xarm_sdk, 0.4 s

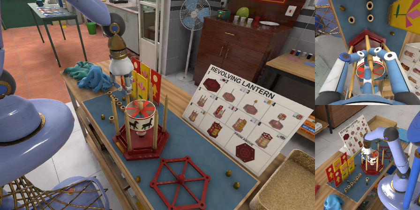R 440 -60 1011, 6 -3 -100, 82 -57 7, 7, tips 0 -8 145, 12 4 146, -11 7 146. Base. Camera 187 -594 1396, 49 61 -62, 80 -60 4
arm.set_servo_cartesian([440.5, -60.3, 1011.2, 176.2, -0.6, 55.4])
arm.set_gripper_position(39)
arm.move_thumb(0.0, -7.6, 145.0)
arm.move_index(12.3, 4.3, 146.4)
arm.move_middle(-11.3, 6.9, 145.5)
base.move(0.0, 0.0, 0.0)

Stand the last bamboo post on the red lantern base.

arm.set_servo_cartesian([440.7, -60.2, 1006.2, 176.1, -0.7, 55.4])
arm.set_gripper_position(0)
arm.move_thumb(0.0, -6.6, 145.0)
arm.move_index(-3.7, 2.3, 138.4)
arm.move_middle(2.7, 2.9, 138.5)
base.move(0.0, 0.2, 0.0)
